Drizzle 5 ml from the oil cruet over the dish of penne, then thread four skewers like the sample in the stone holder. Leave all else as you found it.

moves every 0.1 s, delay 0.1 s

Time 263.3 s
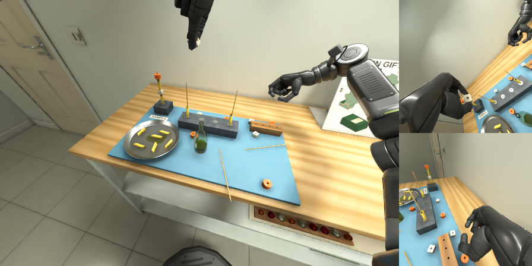C544 R580567372453584473449499586006t518532607i518562608m506544574r490540566l479539560e616553292 L500513337483595526476522405007t515468624i515436625m507456570r490460562l479460557e433505281 E492535

L492512514500489484500
L492513515500489483500e489512505
L492513515500489483500e488514505
L492513515499489483500
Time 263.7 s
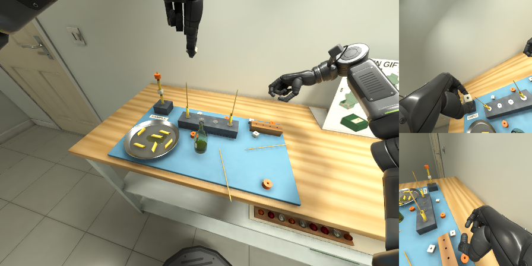C544 R580567372453584473449499586006t518532607i518562608m506544574r490540566l479539560e616553292 L498519344502597525497525403007t515468624i515436625m507456570r490460562l479460557e428510284 E492535

L493513514499489483500
L492513514500489483500e490522508
L492514514500489483500e491522508
L492514514500489484500e493520507
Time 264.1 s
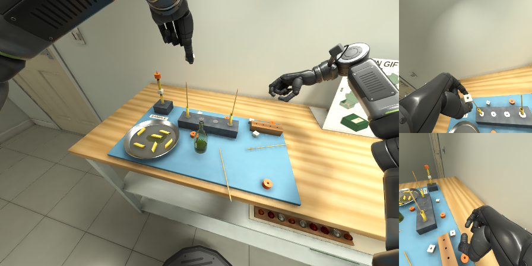C544 R580567372453584473449499586006t518532607i518562608m506544574r490540566l479539560e616553292 L496524350522594526518522404007t515468624i515436625m507456570r490460562l479460557e424518286 E492535

L492513514500489484500
L493515514500489484500
L493513514500489483500
L492514514500489483500
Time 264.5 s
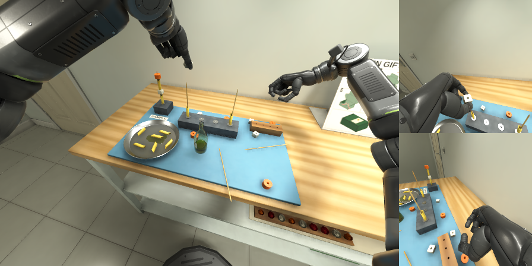C544 R580567372453584473449499586006t518532607i518562608m506544574r490540566l479539560e616553292 L494531357539587531538515409007t515468624i515436625m507456570r490460562l479460557e420526289 E492535

L492514514500489483500t500496499m500500499r500499499l500500499
L493515514500490484500
L493515513500491486500
L495517509500493490500
